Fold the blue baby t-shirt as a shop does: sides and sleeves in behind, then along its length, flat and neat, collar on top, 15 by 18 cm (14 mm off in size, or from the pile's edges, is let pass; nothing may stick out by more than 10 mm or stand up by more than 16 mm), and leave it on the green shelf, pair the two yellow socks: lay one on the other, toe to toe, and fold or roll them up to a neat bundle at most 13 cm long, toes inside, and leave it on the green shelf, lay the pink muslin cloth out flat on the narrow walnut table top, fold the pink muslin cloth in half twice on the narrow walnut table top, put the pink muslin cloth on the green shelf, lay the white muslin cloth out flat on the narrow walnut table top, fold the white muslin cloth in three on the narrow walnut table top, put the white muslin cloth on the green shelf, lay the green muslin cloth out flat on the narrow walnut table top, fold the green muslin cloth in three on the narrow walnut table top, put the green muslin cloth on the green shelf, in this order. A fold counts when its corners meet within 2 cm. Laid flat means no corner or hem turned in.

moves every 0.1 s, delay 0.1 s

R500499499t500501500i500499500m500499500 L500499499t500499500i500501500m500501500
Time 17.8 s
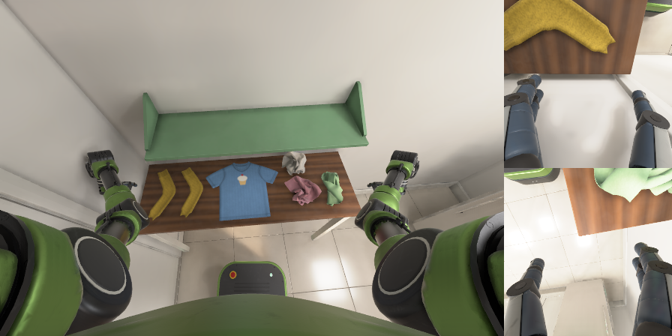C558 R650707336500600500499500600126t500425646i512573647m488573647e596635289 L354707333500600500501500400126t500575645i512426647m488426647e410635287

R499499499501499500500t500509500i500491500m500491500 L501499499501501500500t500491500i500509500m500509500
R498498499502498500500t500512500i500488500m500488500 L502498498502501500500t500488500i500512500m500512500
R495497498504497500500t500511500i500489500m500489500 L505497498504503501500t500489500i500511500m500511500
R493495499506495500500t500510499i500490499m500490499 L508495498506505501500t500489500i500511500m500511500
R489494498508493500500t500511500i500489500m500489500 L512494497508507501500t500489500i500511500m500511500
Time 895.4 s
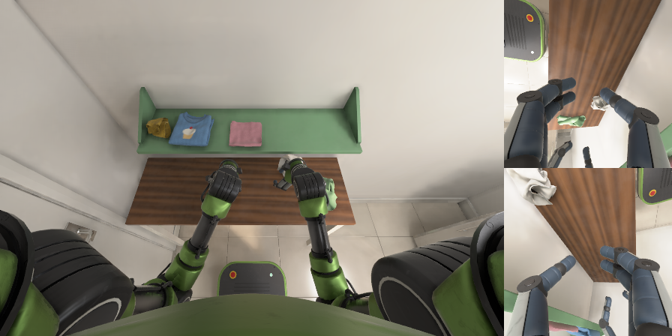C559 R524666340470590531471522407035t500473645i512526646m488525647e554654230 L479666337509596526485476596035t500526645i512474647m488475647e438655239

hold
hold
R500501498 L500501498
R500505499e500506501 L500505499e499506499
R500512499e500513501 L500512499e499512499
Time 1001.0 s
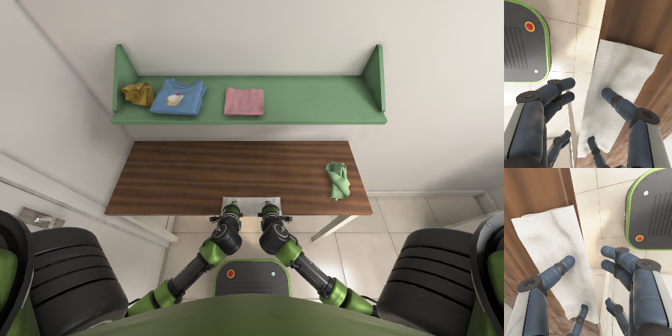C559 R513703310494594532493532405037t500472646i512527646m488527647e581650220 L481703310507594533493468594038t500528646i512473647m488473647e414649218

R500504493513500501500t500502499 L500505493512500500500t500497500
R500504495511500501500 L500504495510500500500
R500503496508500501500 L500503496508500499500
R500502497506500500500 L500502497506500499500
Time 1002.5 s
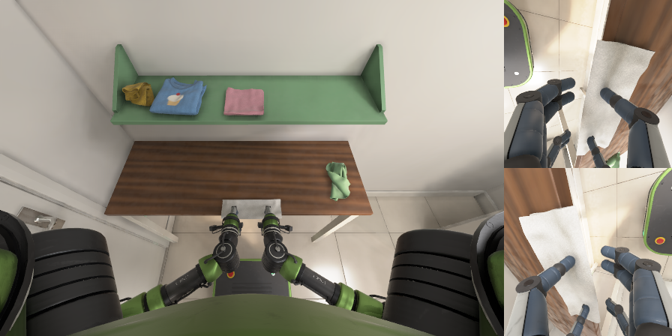C559 R513705308493587549493548413037t500472645i512527646m488527647e588648222 L481705308507587548493452587036t500527645i512473647m488473647e406647221

R502501499509500500500 L498501499509500501500t500500501
R502501499512500499500 L498501499512500500500t500500501
R502501498515500499500 L498501499515500500500t500501500
R501501498518500499500 L499501499518500500500
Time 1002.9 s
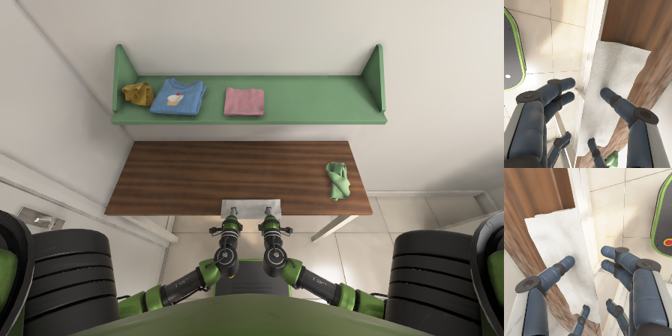C559 R513705308494582557493556418037t500472645i512527646m488527647e591648225 L480705308506582557494444582036t500527646i512473647m488473647e403647224

R501502499519500500500 L499502499519500500500
R500504499520500500500 L500503499520500500500
R500505500520500500500 L500504500520500500500
R499505500521500500500 L501505500521500500500
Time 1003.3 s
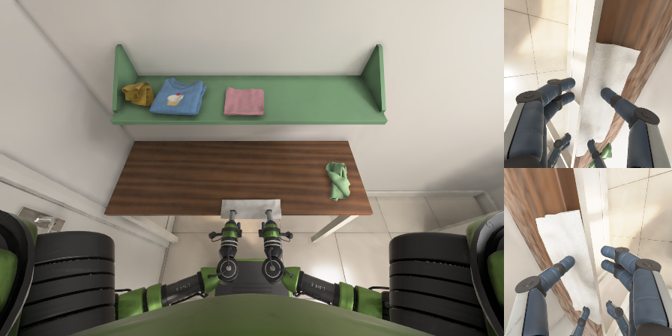C559 R514705308494569572494572431037t500472645i512527646m488527647e592648231 L479705308506569572494428569037t500527645i512473647m488473647e402647230

R499505501521500500500 L501505501521499500500
R500504502521501501500 L501505502521499500500
R500503503520501501500 L501503503520500500500
R500503505518500500500 L500503505518500500500
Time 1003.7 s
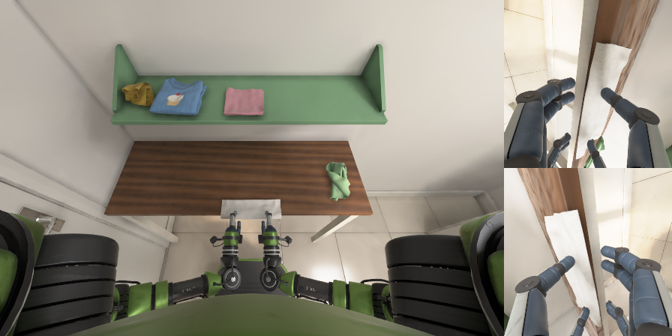C559 R514706309495551586493586449037t500472645i512527646m488527647e587651235 L480707309506551586493414551037t500527645i512473647m488473647e406650235

R499501506515500500500 L500501506515500499500
R500500506512500500500 L500500506512500499500
R500498506508500500500 L500498506508500500500
R500497504505500500500 L500497504505500500500
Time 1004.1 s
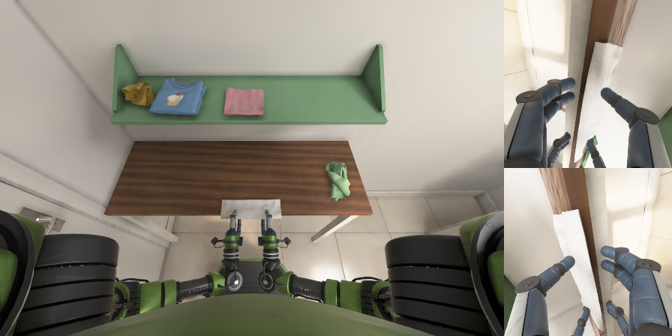C559 R513706311494536593493593464037t500472645i512527646m488527647e582652236 L480706311506536593493407536037t500527645i512473647m488473647e411652235

R500497503 L500497503503500500500
hold
hold
L500499500
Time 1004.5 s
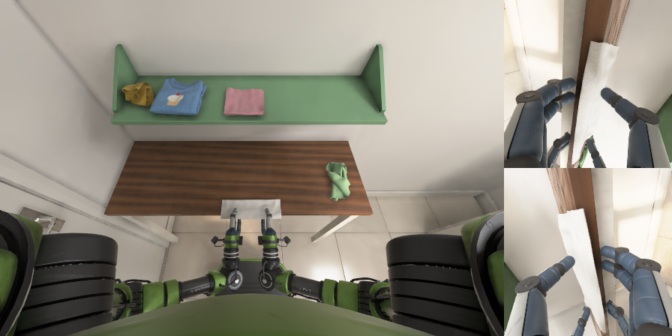C559 R513706312494533594493594467037t500472645i512527646m488527647e582652235 L480706312506532594493406533037t500527645i512473647m488473647e412652234

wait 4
R500500500
hold
hold
R500499500 L500498500
R500497500 L500497500499500500500
R500494500498500500500 L500494500498500500500
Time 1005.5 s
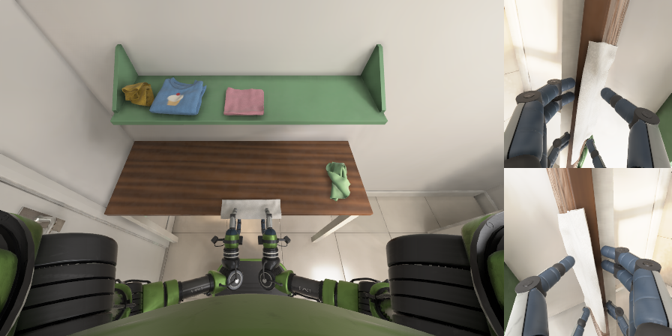C559 R513705312494533594493594467037t500472645i512527646m488527647e582652235 L480705312506533594493406533037t500527645i512473647m488473647e412652234

R501491500497500500500 L500492499496500500500
R503489500494500500500 L498489500494500500500
R505487500493500500500t500500501 L496487500492500500500
R509488500492500500500i500499500 L491487500492500500500
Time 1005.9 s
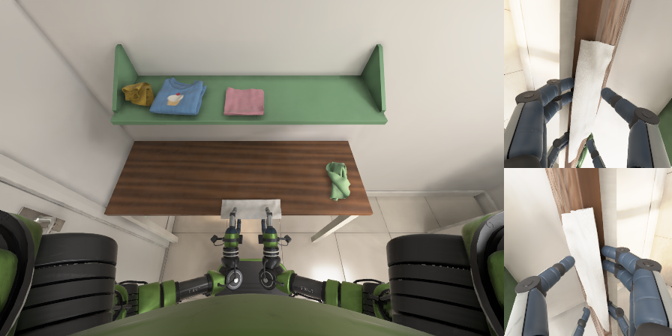C559 R514703312495538592493592462038t500472645i512527646m488527647e585651234 L479702312506538592493408538037t500527645i512473647m488473647e408650233

R513489500492500500500 L487489500492500500500
R515492500493500500500 L484493500494500500500
R516495500 L485495500495500500500
R514497500497500500500 L487497500
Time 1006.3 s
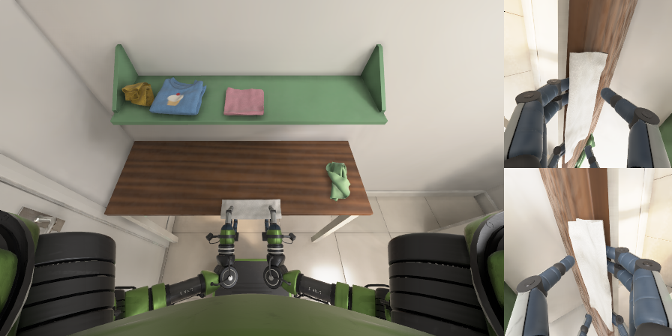C559 R518700312495545589493589455038t500472646i512527646m488527647e591648230 L475700312506545589493411546037t500527645i512473647m488473647e403647229

R512499499 L488498499
R509499500 L491499500499500500500
L493500500
R504500500
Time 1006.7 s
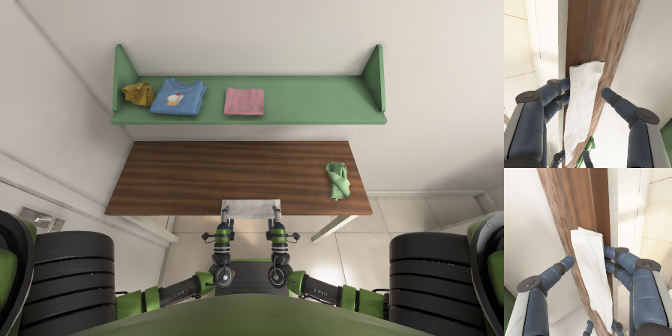C559 R522700312495546588493588453038t500472646i512527646m488527647e593647227 L471700312506547588493412547037t500527645i512473647m488473647e401646226

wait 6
L500500500
hold
hold
Rt500506500i500496500m500495500 Lt500495500i500505500m500505500
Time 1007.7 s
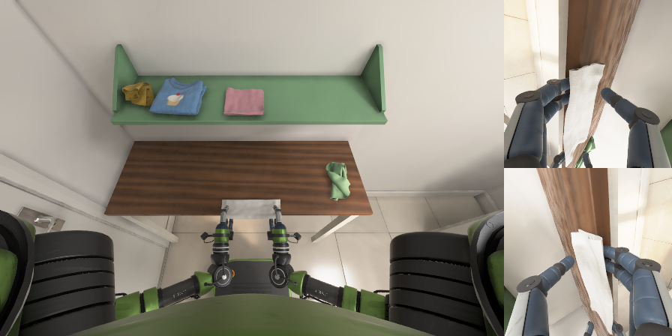C559 R522700312495546588493588453038t500472646i512527646m488527647e593647227 L471700312506547588493412547037t500527645i512473647m488473647e401646225

R500499499
Rt500506499i500496500m500495500 Lt500495500i500505500m500505500
Rt500506499i500496500m500495500 Lt500495500i500505500m500505500
Rt500506500i500496500m500495500 Lt500495500i500505500m500505500
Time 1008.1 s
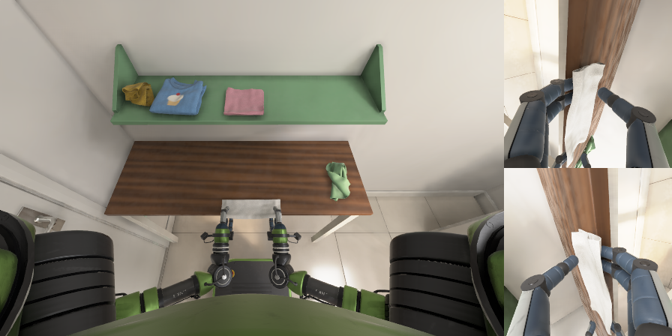C559 R522700312495546588493588453026t500479645i512523646m488522647e593647227 L471700312506547588493412547027t500522645i512478647m488478647e401646225

Ri500496500m500495500 Lt500495500i500505500m500505500
Rt500504500i500496500m500495500 L500499500t500495500i500506500m500505500
Rt500505500i500496500m500495500 Lt500495500i500506499m500505500
Rt500505500i500496500m500494500 Lt500495500i500507499m500506500
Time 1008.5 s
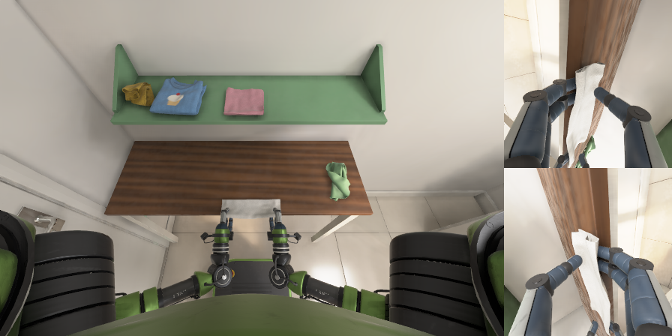C559 R522700312495546588493588453016t500484645i512518646m488516647e593647227 L471700312506547588493412547018t500516645i512480648m488482647e400646226

Rt500505500i500496500m500495500 Lt500495500i500508499m500507499
Rt500505500i500495500m500495500 Lt500495500m500507499
Rt500505500i500494500m500494500 Lt500495500i500507499m500508499
Rt500505500m500494500 Lt500495500i500508499m500508499
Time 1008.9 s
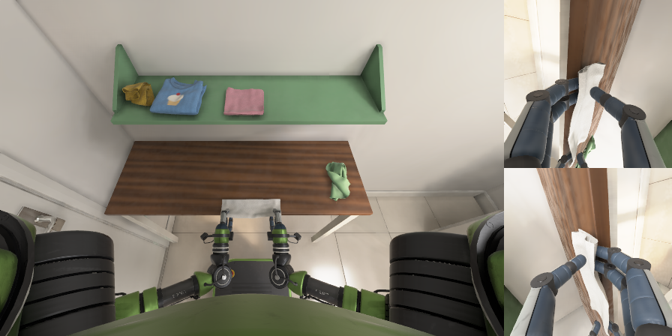C559 R522700312495546588493588453007t500490646i512517647m488511647e594647228 L471700312506547588493412548009t500510645i512482648m488487647e400646226

Rt500505500i500493499m500494500 Lt500495500m500506500
Rt500505500i500492499m500494500 Lt500495500i500509499m500506500
Rt500505500m500494500 Lt500495500i500510498m500506500
Rt500505499i500491498m500493499 Lt500495500m500506499
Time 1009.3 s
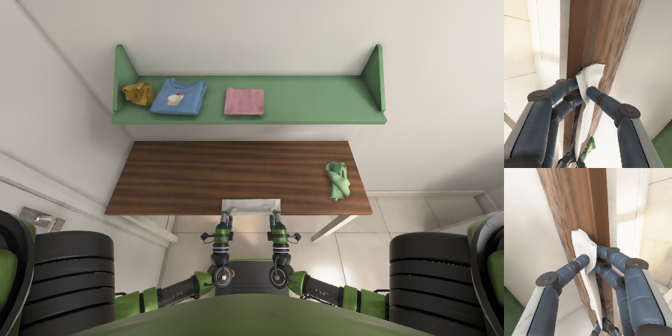C559 R522700312495547588493588453000t500494647i512516648m488507648e594647228 L471700312506547588493412548001t500505646i512483649m488492648e400646226

Rt500505499i500490498 Li500511498m500508499
Rt500503499m500496498
Lt500498499m500504498
Ri500490498 Li500512497
Ri500489498 Li500513497
hold
Ri500488497
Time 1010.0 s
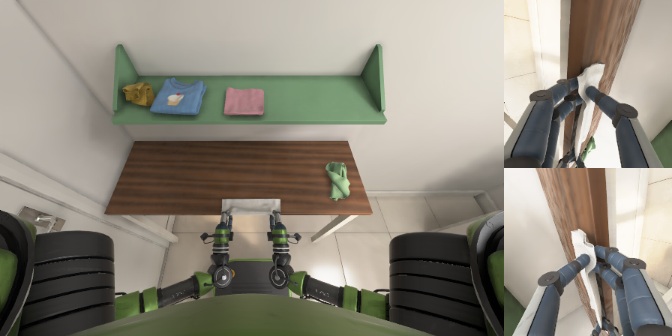C559 R522700312495547588493588453000t500495647i512515650m488507648e594647229 L471700312506548588493413548000t500505647i512484650m488492648e400646227

Ri500487497 Li500513497
Li500514497
hold
Ri500486497 Li500515497
Li500516496
Ri500485496 Lt500497499i500511496
Rt500511494i500484493m500489495 Lt500488494i500518492m500511495
Rt500519489i500477489m500482491 Lt500480489i500525489m500517492
Rt500526484i500472486m500477488 Lt500475485i500530486m500522489
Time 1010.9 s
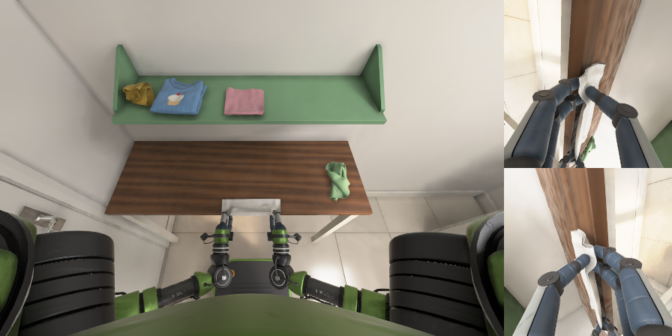C559 R522700312495547588492588452000t500496646i512514650m488507648e594647229 L471700312506548588493413548000t500503646i512484650m488492648e400646227

Rt500524485
L501499504t500478486
R500502500 L501500503t500479486
R500503499 L501501503
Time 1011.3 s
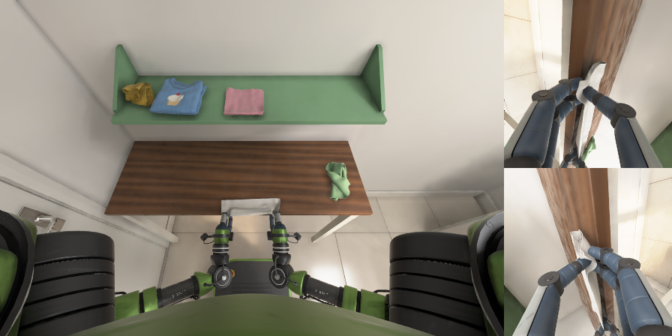C559 R522699312495546588493588453000t500497645i512508648m488507648e593647228 L471700312506548587493413548000t500501645i512485649m488492648e400646227

R500504499 L501502502
R500504499 L501502502
R500503498 L501502501
R500503498 L501503501
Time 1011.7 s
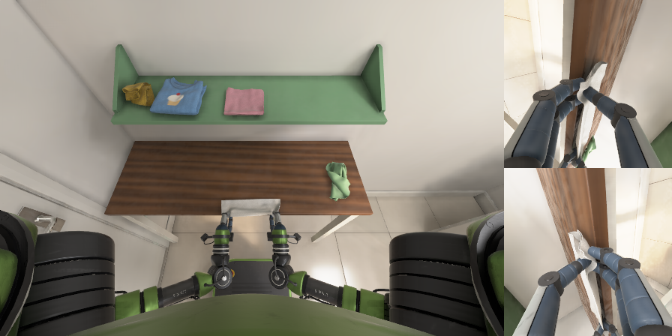C559 R522701312495546589493588454000t500497645i512508648m488507648e593647229 L471701311505548588493413548000t500501645i512488649m488492648e400646228

R500503498 L501503500
R500504498 L501504500i500525488
R500504498 L501504500
R500505498 L501504499
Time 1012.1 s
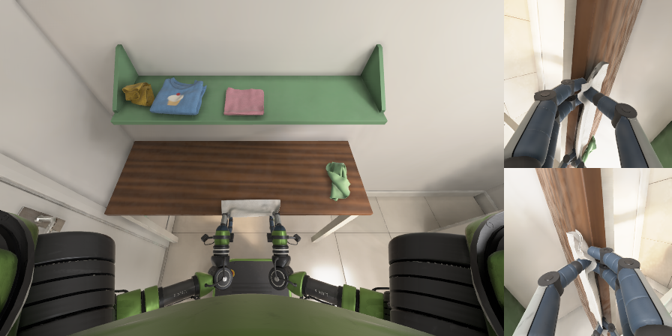C559 R522701311495546589493588454000t500497645i512508648m488507648e594647230 L471702311506547588493412547000t500502645i512489649m488492648e401646228

R500505498 L500504498
L500504498
R499502499
R500501499
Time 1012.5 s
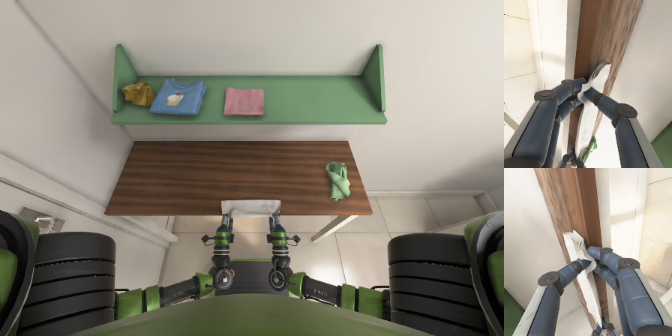C559 R522703310495546588493588453000t500497645i512508648m488507648e593647230 L472703310506547588493412547000t500502645i512489649m488492648e401646229

L500501499
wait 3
L500500500
R500498499499500500500 L500498500
R500495499 L500496499499500500500
